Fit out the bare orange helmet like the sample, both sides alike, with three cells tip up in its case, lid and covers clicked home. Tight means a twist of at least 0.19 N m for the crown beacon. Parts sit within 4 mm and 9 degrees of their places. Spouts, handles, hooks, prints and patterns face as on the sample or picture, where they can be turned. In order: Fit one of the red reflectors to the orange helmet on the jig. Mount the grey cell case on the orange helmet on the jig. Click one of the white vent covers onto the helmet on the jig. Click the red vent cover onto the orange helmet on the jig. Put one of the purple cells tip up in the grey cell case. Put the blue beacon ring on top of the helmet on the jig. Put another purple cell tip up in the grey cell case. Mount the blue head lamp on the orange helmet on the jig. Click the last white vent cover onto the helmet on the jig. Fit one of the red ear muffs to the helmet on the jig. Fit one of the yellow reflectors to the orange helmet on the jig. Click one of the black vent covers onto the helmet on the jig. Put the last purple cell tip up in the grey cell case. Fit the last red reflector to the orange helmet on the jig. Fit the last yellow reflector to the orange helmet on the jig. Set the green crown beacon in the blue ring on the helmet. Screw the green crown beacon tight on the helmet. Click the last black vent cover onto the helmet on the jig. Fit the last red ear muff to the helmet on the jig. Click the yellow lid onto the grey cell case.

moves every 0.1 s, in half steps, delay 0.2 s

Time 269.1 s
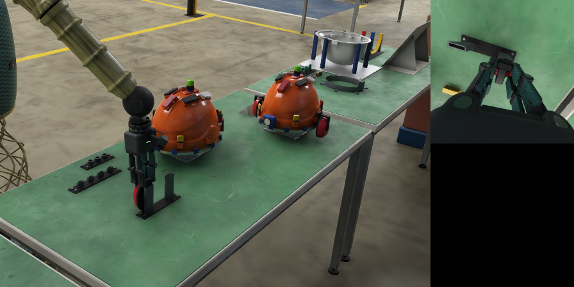C525 R457683586506600496441500420028e365545599

hold
R499494502
R499486502
R499474502
R498464501e481484494
R498454501
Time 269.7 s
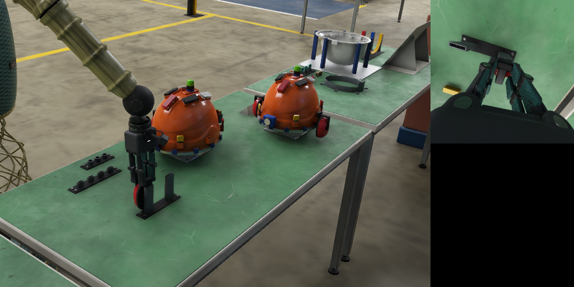C525 R457681586506600496441500420028e364543599

R500446500
R501434502
R501424502
R501418504500496500500e466470503
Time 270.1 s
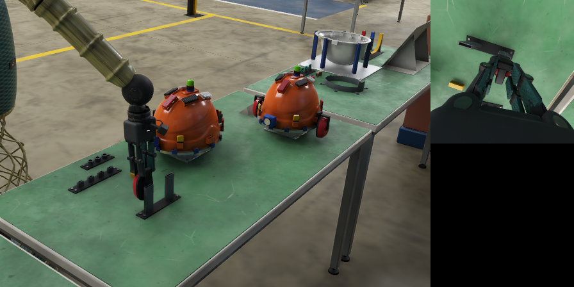C525 R456671585506600496441500420028e358538599

R505420510500490500500e468474501
R514438523499476502500e483486501
R526456539497460503500e498498501
R534480554497444503500
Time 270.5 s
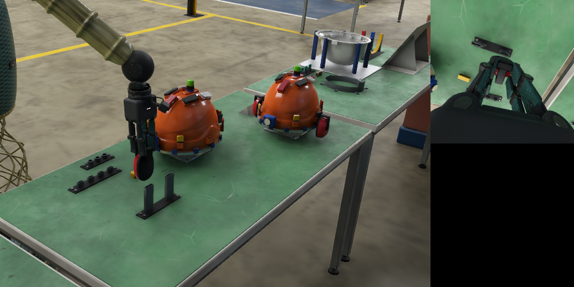C525 R457654587507600496445500416028e352532600

R542494564497432503500
R545504567497426503500
R548506570499422504500
R548508572499422504500e540540497
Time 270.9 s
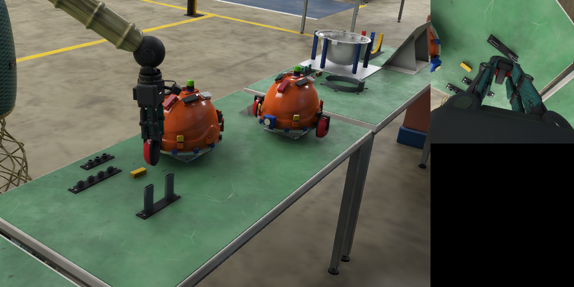C525 R465650599505600496486497401028e357536600

R548508572499424504500e541538502
R546508572499424502500e542538506
R548506572499422502500e543538510
R546506572499422502500e544538515
